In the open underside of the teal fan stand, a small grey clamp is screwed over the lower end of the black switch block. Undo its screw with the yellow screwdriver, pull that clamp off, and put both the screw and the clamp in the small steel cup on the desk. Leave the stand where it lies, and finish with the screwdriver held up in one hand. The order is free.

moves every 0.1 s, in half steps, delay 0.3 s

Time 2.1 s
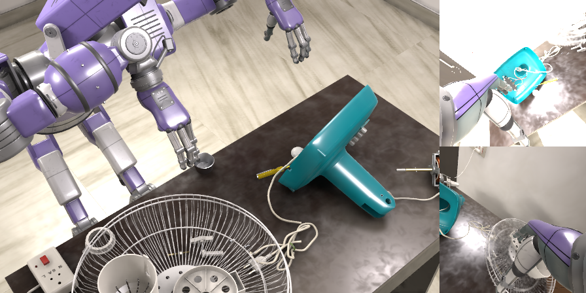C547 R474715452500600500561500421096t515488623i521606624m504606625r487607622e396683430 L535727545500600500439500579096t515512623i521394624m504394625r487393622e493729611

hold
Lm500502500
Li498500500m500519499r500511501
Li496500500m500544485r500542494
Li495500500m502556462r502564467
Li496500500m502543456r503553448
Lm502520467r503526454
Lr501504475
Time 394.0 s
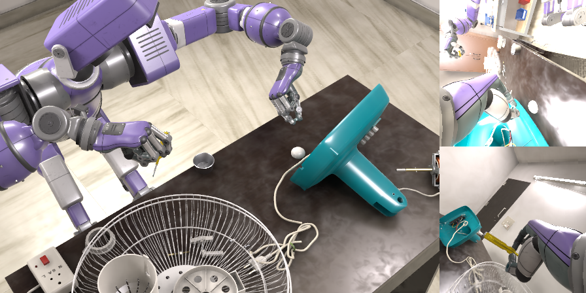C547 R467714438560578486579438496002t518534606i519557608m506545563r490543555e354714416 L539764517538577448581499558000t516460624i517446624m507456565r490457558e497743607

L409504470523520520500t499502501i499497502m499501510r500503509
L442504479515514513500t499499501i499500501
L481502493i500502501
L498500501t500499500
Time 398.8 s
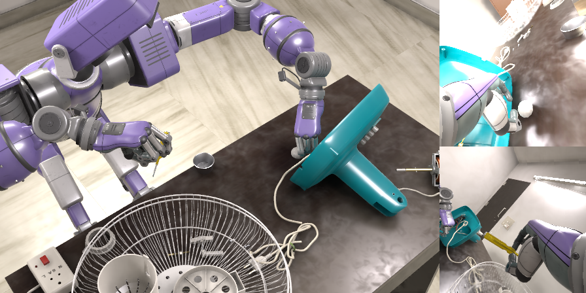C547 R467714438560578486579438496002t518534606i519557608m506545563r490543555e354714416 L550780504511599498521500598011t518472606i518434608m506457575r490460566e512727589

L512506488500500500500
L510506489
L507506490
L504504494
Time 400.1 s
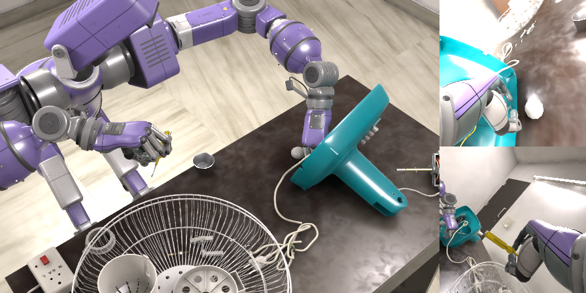C547 R467714438560578486579438496002t519534606i519557607m506545563r490543555e354715416 L555783500511599498521500598011t518472606i518434608m506457575r490460566e516725583

L515504489
L512506492
L509506496
L506506499
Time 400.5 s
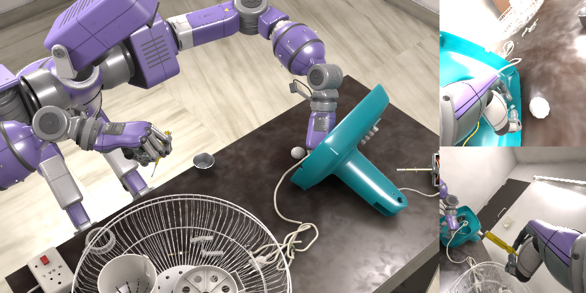C547 R467714438560578486579438496002t519534606i519557607m506545563r490543555e354715416 L557784498510599498521500598011t518472606i518434608m506457575r490460566e517723579

L504504498
L502502499r500500499
hold
hold
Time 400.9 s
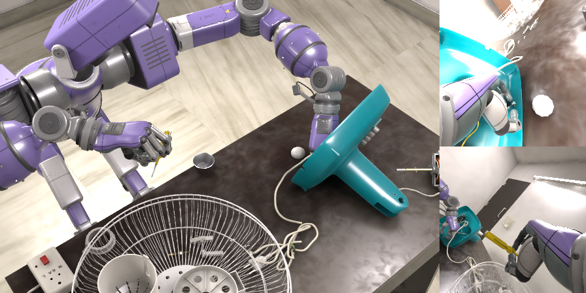C547 R467713438560578486579438496002t519534606i519557607m506545563r490543555e354715416 L559785497511599498521500598011t518472606i518434608m506457575r490460566e517723578

hold
L500502500
L500504500
L500504500r500499501
Lr500500501
L500502500
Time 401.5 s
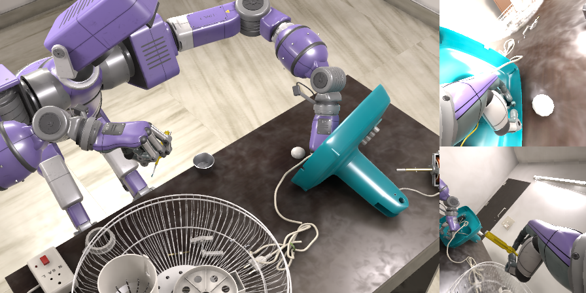C547 R467714438560578486579438496002t519534606i519557607m506545563r490543555e354715416 L559785497511599498521500598011t518471606i518434608m506457575r490460566e517723578

Rt500507498 L500504500501500502500
hold
L502504499
hold
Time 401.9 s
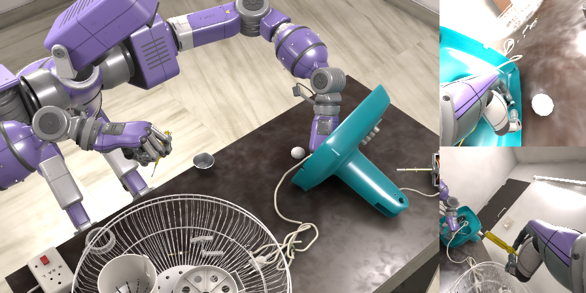C547 R467714438560578486579438496002t519534606i519557607m506545563r490543555e354715416 L559786497510599498521500598011t518471606i518434608m506457575r490460566e518723577

L500500500
Lr500500499
hold
hold
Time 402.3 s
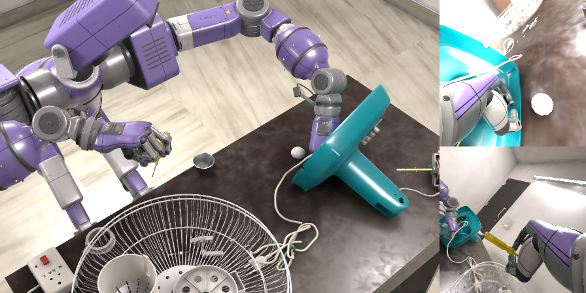C547 R467714438560578486579438496002t518534607i519556607m506545563r490543555e354715416 L559786497510600498521500598011t518471606i518434608m506457575r490460566e518723577

hold
Lr500500501
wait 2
L499500498t500498500i500501500
Lt500495500i501505500
L501500497
Li500505500
Rt501508496i502493496 Li500505500
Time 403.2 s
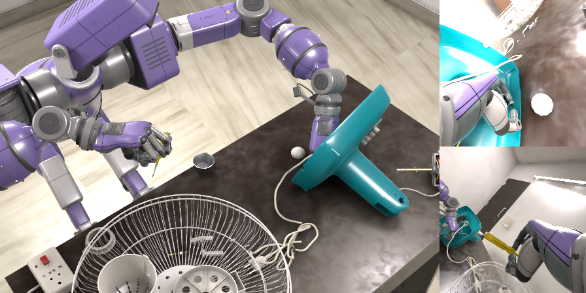C547 R467714438560578486579438496002t518534607i519556607m506545563r490543555e354715416 L559786497510600498521500598009t518470606i518436608m506457575r490460566e518723577

Lt500499500i500505500
Lt500498500i501505500
Lt500497500i501505500
Lt500497500i501505500
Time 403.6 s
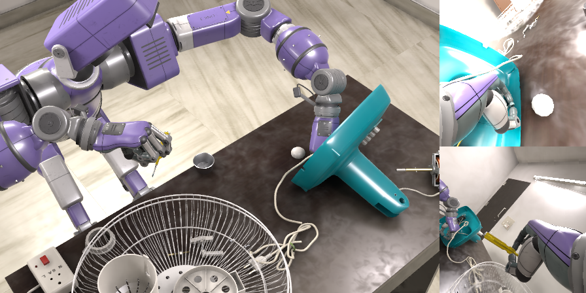C547 R467714438560578486579438496002t518534607i519557607m506545563r490543555e354715416 L559786497510599498521500598002t518466606i518441608m506457574r490460566e518723577

Lt500501500i500501500
Lt500499498i500501498m500500499r500500499
L500500500i500501498m500500497r500500497
Lt500497499i500502499
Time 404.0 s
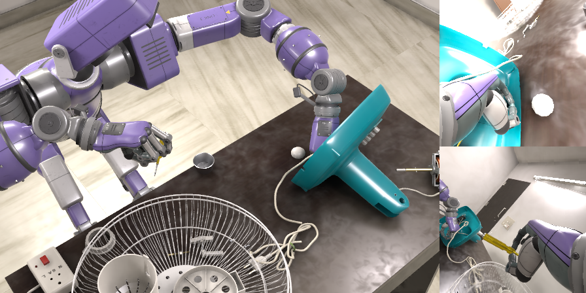C547 R467714438560578486579438496002t518534606i520557607m506545563r490543555e354715416 L559786497510599498521500598000t518464607i519446608m506457574r490460566e518723577

Lm500500497r500500497
Lm500500497r500500497
Li500502499m500500497r500499498
L498498501r500499498
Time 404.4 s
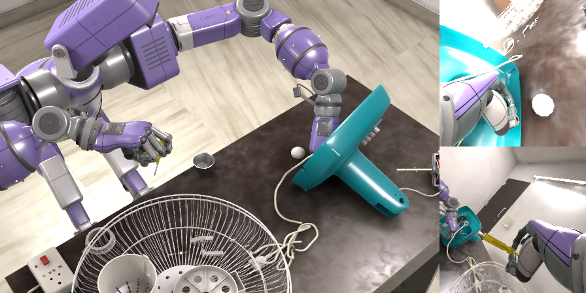C547 R467714438560578486579438496002t518534606i520557607m506545563r490543555e354715416 L559786497510599498521500598000t517464606i519446608m506457572r490460563e518723577

L497494503
L495492504
L491492509
L486494513
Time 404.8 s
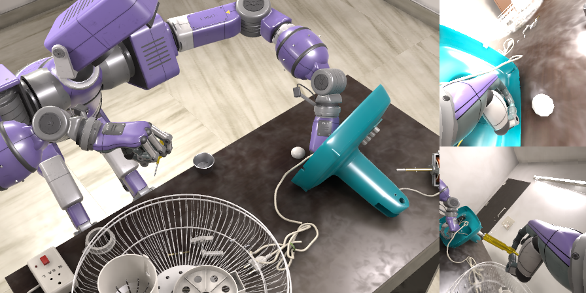C547 R467714438560578486579438496002t518534606i520557607m506545563r490543555e354715416 L559785497510600498521500598000t517464606i519446608m506457569r490459561e518723577

L483494517
L482492519
L482488524
L482486524
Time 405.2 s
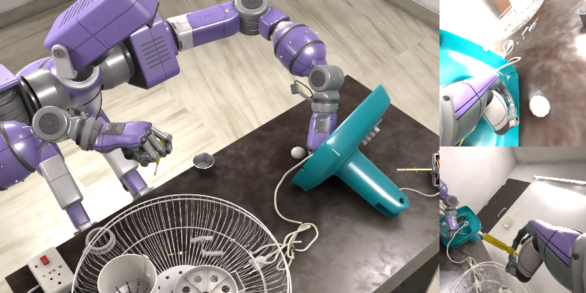C547 R467714438560578486579438496002t518534606i520557607m506545563r490543555e354715416 L556784499510599498521500598000t517464606i519446608m506457569r490459561e516724581

L486486522
L489486518
L491488515
L493492510
